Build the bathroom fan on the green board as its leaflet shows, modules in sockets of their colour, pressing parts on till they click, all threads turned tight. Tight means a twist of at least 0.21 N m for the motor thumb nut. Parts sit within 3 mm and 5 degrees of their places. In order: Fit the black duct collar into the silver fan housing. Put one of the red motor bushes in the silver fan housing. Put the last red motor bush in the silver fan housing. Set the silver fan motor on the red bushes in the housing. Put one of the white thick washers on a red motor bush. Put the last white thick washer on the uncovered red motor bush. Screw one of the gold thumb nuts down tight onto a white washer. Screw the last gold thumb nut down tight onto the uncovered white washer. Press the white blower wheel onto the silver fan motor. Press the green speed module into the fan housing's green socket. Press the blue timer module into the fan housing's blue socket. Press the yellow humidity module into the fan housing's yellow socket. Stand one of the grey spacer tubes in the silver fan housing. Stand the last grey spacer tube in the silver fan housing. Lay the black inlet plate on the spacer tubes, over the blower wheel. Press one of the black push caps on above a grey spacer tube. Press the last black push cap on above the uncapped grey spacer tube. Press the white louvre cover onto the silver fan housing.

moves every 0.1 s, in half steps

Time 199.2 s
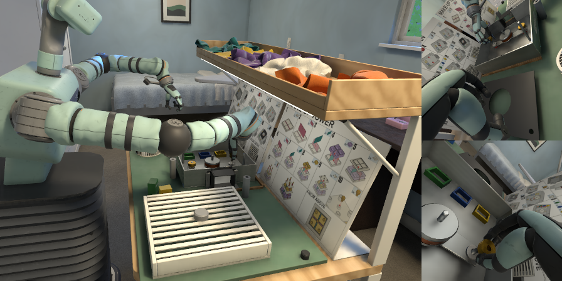C522 R525614499499600509490491599020t512522604i518554605m504555605e479569420 L463595567501600500418500557019t514483590i514439592m505464562e375552603

Rt500509498i500495499m500497499
hold
R496496497
Rm500496499e501494506
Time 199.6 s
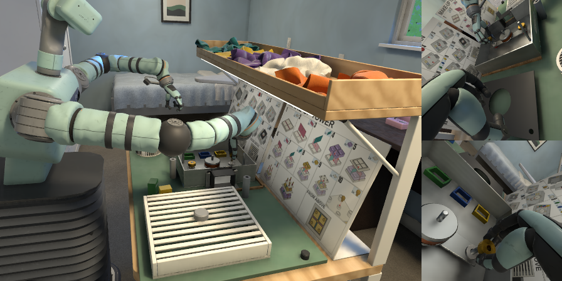C522 R525614499499600508490492599021t512522604i519555606m503556605e479569421 L464595567501600500418500557019t514483590i514439592m505464562e375552603

hold
hold
R496498497
R493498499
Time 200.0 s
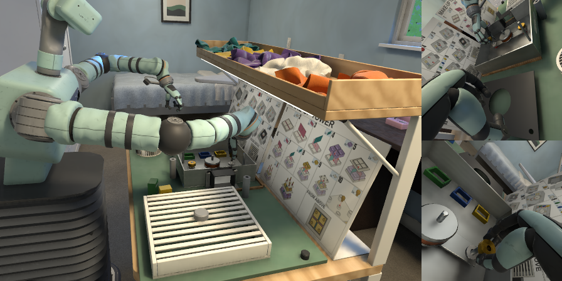C522 R525614499499600508490492599020t512522604i519555606m503556605e479568421 L463595567501600500417500557019t514483590i514439592m505464562e375552603

R492500502t501508499i499496499
R496504500m500497499
R496506497t501507498
R496506497
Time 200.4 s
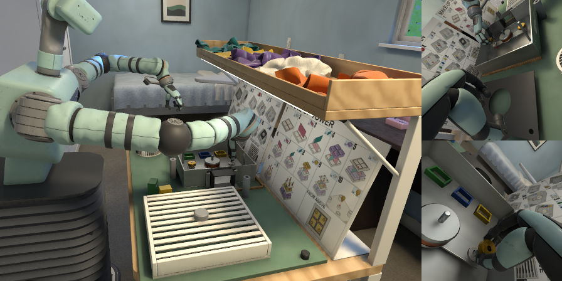C522 R525615499499600508490492599021t512522605i518555606m503556605e479569421 L463595567501600500418500557019t514483590i514439592m505464562e375552603

R496508497t500506498i500497499m500498499
R496510497t501507499i500496499m500497499
R499508498t501509498i500495498m500496498
R499508498t500509498
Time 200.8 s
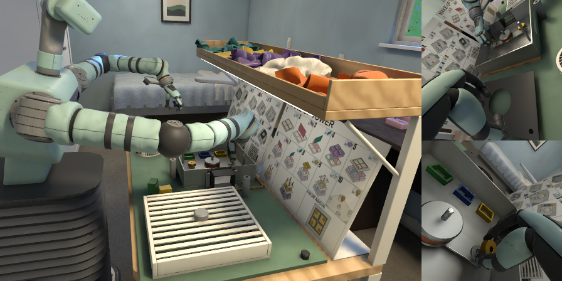C522 R524617499499600508490491599019t514522604i518553605m503555605e479570421 L463595566501600500418500557019t514483590i514439592m505464562e375552603

R498508496t499511497i499495498
Rt499512497i499495499m501496499
Rt499513496
Rt499512497
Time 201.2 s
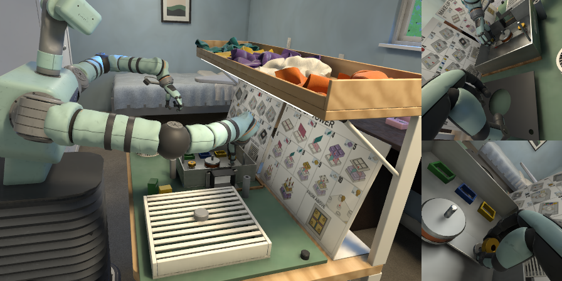C522 R524618499499600508490492599015t514525604i518552605m503553604e478571421 L464595566501600500418500557019t514483590i514439592m505464562e375552603

Ri500495499m500497500
R499496498500510500500i500495498m500496499
R498492496500528500500t500500501i500499500m500499500
R498492496500550500500t500496501i500503501m500501501
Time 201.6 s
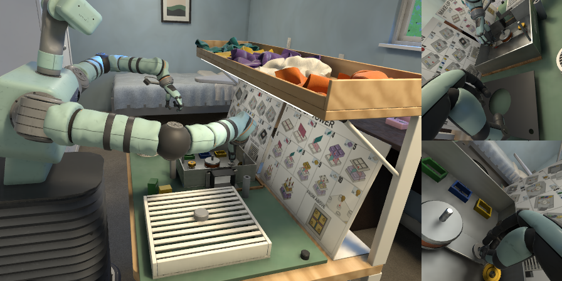C522 R525618499500600508505492600005t513531603i518548604m504551604e479570418 L464595567501600500418500557019t514483590i514439592m505464562e375552603

R496494497500568500500t500494502i500504502
R495496498502576499500i500502501e505438475
R495496498502578499500t500495501i500504501m500503501
R495496498502562499500
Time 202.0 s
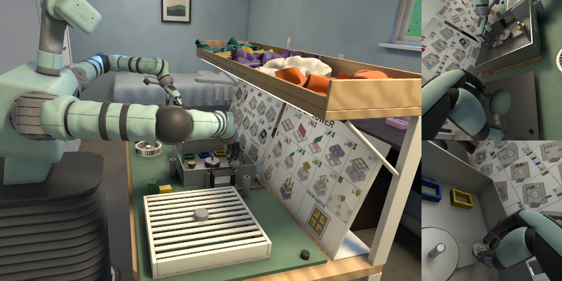C522 R524618499505600507556492582015t513525604i518552605m503553605e480557412 L463595566501600500417500557019t514483590i514439592m505464562e375551603

R497496499502530499500m500502500
hold
hold
R498484496i500501500m500501500
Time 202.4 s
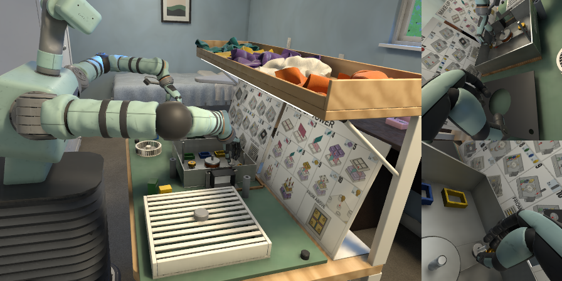C522 R524618499506600507562491578017t513524604i518554606m503554605e480555412 L464595566500600500418500557019t514483590i514439592m505464562e375552603

R496470497t500494500i500507500m500506500
R496464497t500489500i500511500m500511500
R497464499
R499464498
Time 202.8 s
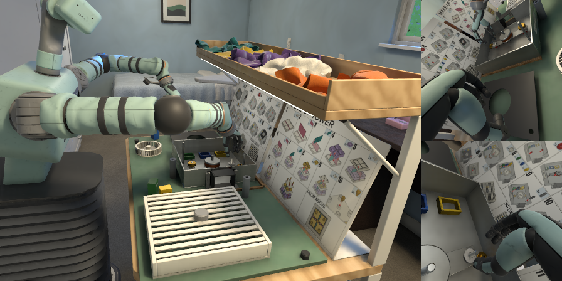C522 R524611499506600507562491578037t513515604i518564606m503564605e479551411 L463595567501600500418500557019t514483590i514439592m505464562e375552603

R498468496
R496478497
hold
hold
R499498498
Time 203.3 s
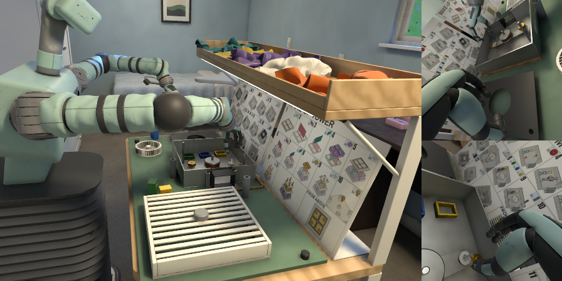C522 R524607499506600507562491578039t513513604i518565606m503565605e479549411 L463595566501600500418500557019t514483590i514439592m505464562e375552603

hold
Rt500498501i499504501m500496499
Rt500490501i498511501m500483489
Rt500482500i496518499m501476476
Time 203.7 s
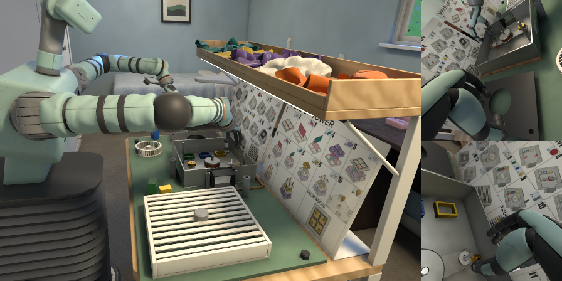C522 R524607499506600507562491578042t513510605i517570607m503559602e479549411 L464595567501600500418500557019t514483590i514439592m505464562e375552603

Rt500480498i496519497m502477465
Rt500485498m502488470
Rm501496482
hold
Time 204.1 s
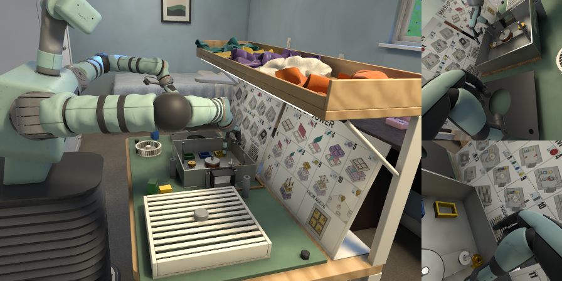C522 R524607499506600507562491578060t512490603i513588604m505537565e479549411 L464595567501600500417500557019t514483590i514439592m505464562e375552603

Rm500500497
R498496496499498498500t500502500i500493501
R501498497492490488500t500507501i500487495
R504498500484480479500t501510498i500484489
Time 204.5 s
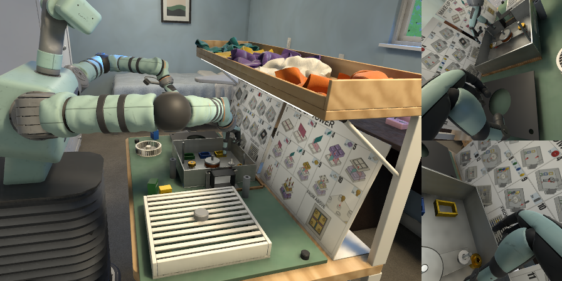C522 R525608499509600504559491580054t513493604i513581604m505537562e479549411 L464595566501600500418500557019t514483590i514439592m505464562e375552603

R507498501480474474500t500513492i500488487
R506498499478472471500t500513487i500490492
R508500498481472467500t500510489i500497497
R510504497483472468500t500508493i500497499
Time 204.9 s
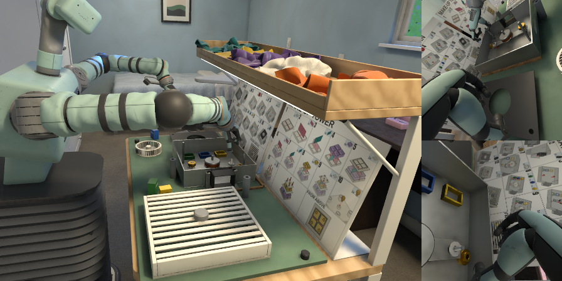C522 R527608499531595493540494591030t513509593i513566592m505537562e479549414 L463595567501600500417500557019t514483590i514439592m505464562e375552603

R510506497485472467500t500503498
R512506496487474466500t500503499e501506502
R512508494489474465500t500503499i500498499
R512510494490474464500t500502499i500499500
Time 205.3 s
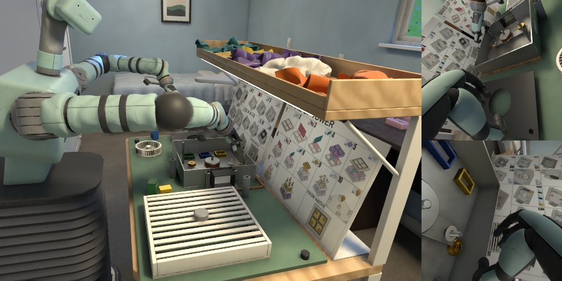C522 R531609499552585491522497598026t513513591i513565591m505537562e479550413 L463595566501600500418500557019t514483590i514439592m505464562e375552603

R513510495493476465500t500502500i500498500
R513510495496478471500t500499500i500500501
R506506495498486483500t500499500
Ri500501500
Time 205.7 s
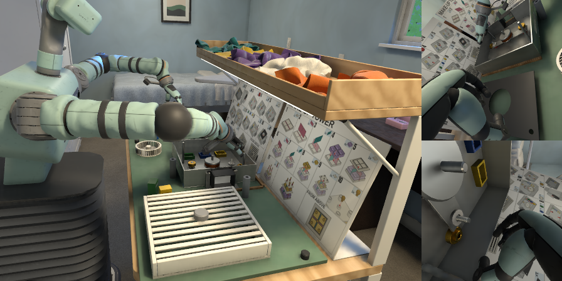C522 R535612498571570498503499600024t513514590i513564592m505537562e480555410 L464595566501600500418500557019t514483590i514439592m505464562e375552603

hold
R499496498
R499498498
R499512498
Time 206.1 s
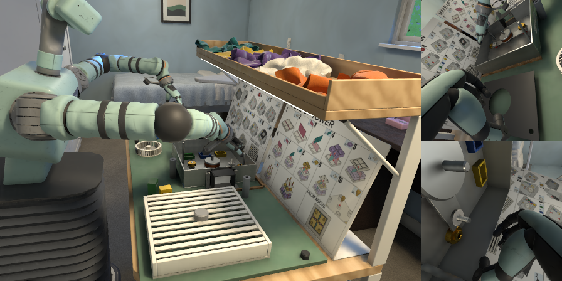C522 R535612498572570499503499600024t513514590i513565591m505537562e480556410 L463595567501600500417500557019t514483590i514439592m505464562e375552603

R499526498
R499532498502500499500
R498532496
R498532496
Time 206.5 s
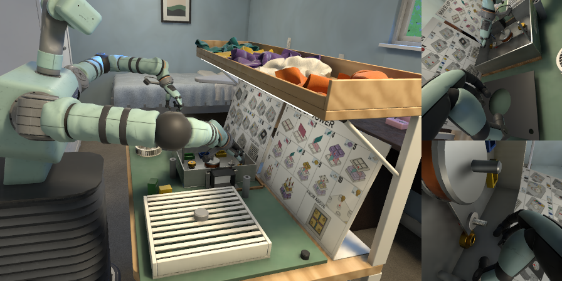C522 R535618498572570499503499600024t513514590i513565591m505537562e480561411 L464595567501600500418500557019t514483590i514439592m505464562e375552603

R496532497
R497532499t501500500
R499528498t500500501
R498514496
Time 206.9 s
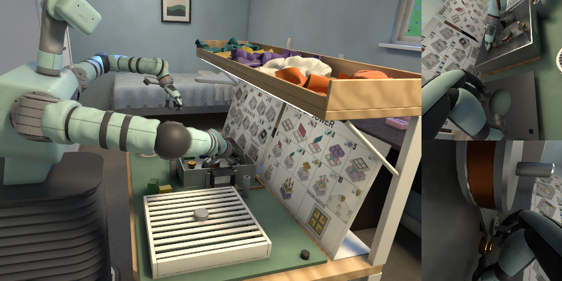C522 R535626498572570499503498600024t514514590i513565591m505537562e479567412 L463595567501600500417500557019t514483590i514439592m505464562e375552603

hold
hold
R499498498t501500499
Rt501503499i500497500
Rt501505500i500495500
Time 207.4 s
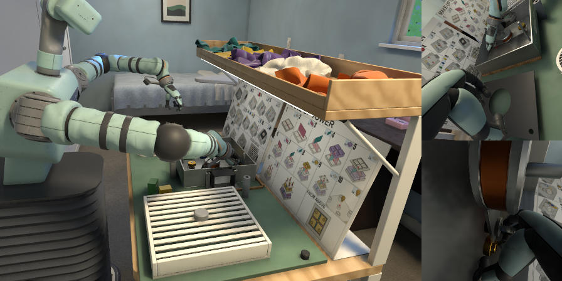C522 R535627498572569499503498600022t513515590i513563591m505537562e479568412 L463595566501600500417500557019t514483590i514439592m505464562e375552603

Rt501503500
Rt501503500i501495500
Ri501495500
Rt501502500i501495500
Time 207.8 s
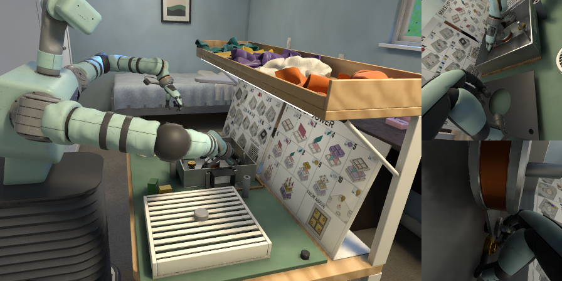C522 R535627498572569499503498600016t514519590i515557591m505537562e479568412 L463595566501600500418500557019t514483590i514439592m505464562e375552603

Rt500503500i500495500
Rt500500501i499500500
Rt500502500i500498499m500500499
Rt501504499i501495498m500500497
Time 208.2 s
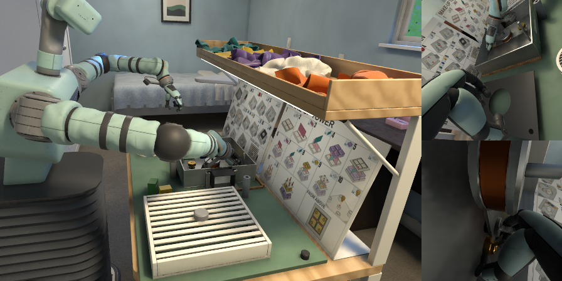C522 R535627498572569499503498600014t513520591i514556592m505537562e479568412 L463595567501600500417500557019t514483590i514439592m505464562e375552603

Rt501503499i501496498
Rt501503499i501496499m500500497
Rm500500497
Ri501495499
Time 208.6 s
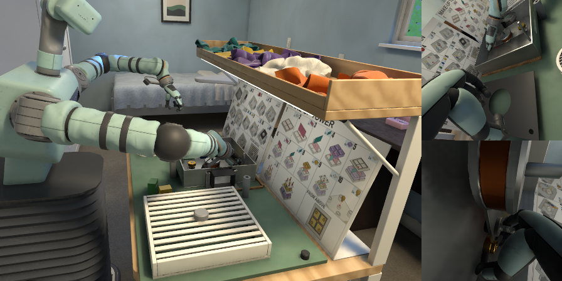C522 R535627498572569499503498600013t514521590i515556592m505537558e479568411 L463595566501600500418500557019t514483590i514439592m505464562e375552603

Rt501503499i501494498m500500497
Rt501504498i501493497
R499496498t500505498i501492497m500500498
R499492498t500506498i501491496m500500498
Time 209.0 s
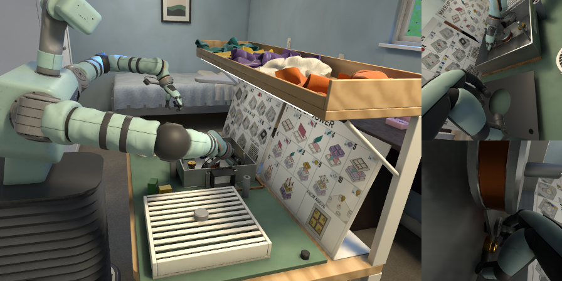C522 R535627498572570499503498600012t514522590i515556592m505537555e479568412 L464595567501600500417500557019t514483590i514439592m505464562e375552603

R499486498t500505499i501492497
R496480497t500502499i501494498m500501498
R496478497t500501499i501495498m500501499
R498474496
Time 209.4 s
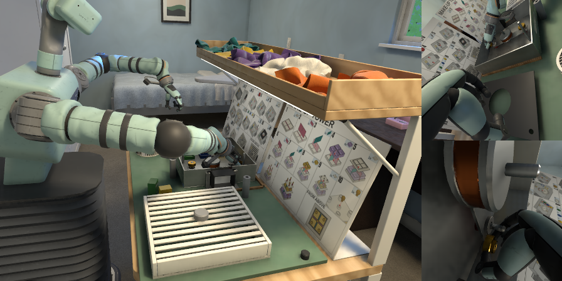C522 R535623498572569499503498600013t514521590i515556592m505538553e479566411 L463595566501600500418500557019t514483590i514439592m505464562e375552603

R498468496m500500501
R499462498
R499456498e501462506
R498452496
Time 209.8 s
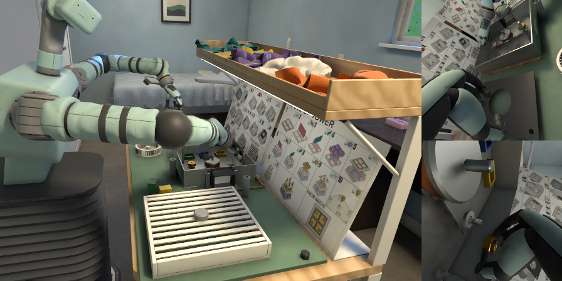C522 R535615498572569499503498600013t514521590i515556592m505538554e480559410 L464595567501600500418500557019t514483590i514439592m505464562e375552603

R496454497
R497458499
R499464498
R498470496
